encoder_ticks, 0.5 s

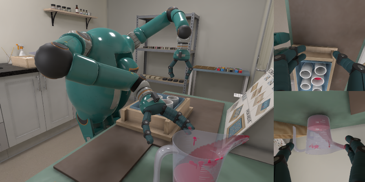R joints 68 72 -80 127 11 -97 23, 511 -353 958, 75 -50 -43, 55 83 -1, 124, tips 0 -72 145, 12 70 147, -12 70 147. L joints 133 63 -118 117 -62 63 63, 389 161 1030, 0 0 -100, 100 0 0, 65, tips 0 42 145, 12 -40 146, -12 -41 147. Torso joints 480. Base. Camera 631 -789 1214, -46 84 -28, 87 48 3
2822,2862,1143,3491,2179,947,2305,124,0,-72,145,12,70,147,-12,70,147,3564,2769,704,3383,1346,2764,2767,65,0,42,145,12,-40,146,-12,-41,147,480,0,0,2048

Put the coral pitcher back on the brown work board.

done
